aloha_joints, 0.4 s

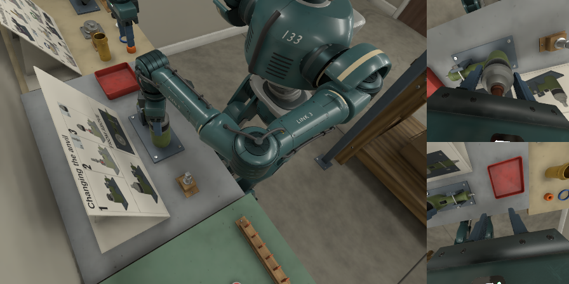R joints 110 69 -96 114 -79 98 -135, 397 -315 220, 0 0 -100, 1 -100 0, 45. L joints 85 6 -87 87 86 -93 -130, 427 -50 118, -1 0 -100, 51 86 0, 66. Torso joints 403. Base. Camera 602 387 737, -37 -40 -83, -83 54 11
[1.490, 0.105, -1.513, 1.514, 1.494, -1.619, -2.268, 0.60, 1.915, 1.201, -1.677, 1.983, -1.374, 1.718, -2.358, 0.41, 0.403, 0.000, 0.000, 0.000]

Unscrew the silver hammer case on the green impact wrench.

[1.490, 0.105, -1.513, 1.514, 1.494, -1.620, -2.471, 0.60, 1.915, 1.201, -1.676, 1.983, -1.373, 1.718, -2.358, 0.41, 0.403, 0.000, 0.000, 0.000]
